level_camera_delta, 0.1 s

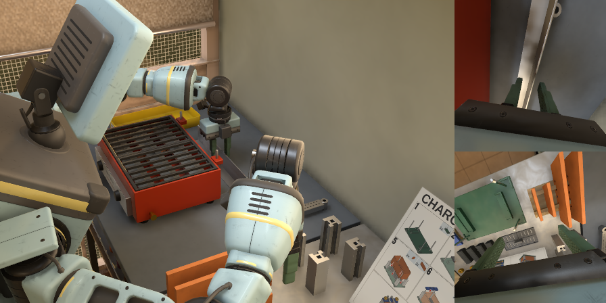R 88 701 777, 0 100 0, -37 0 93, 110. L -16 901 1444, 2 100 0, 89 -2 45, 33. Base. Camera 943, 0 53 85, 100 0 0

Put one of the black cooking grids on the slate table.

R500500500 L500463500500500500500 B500500500
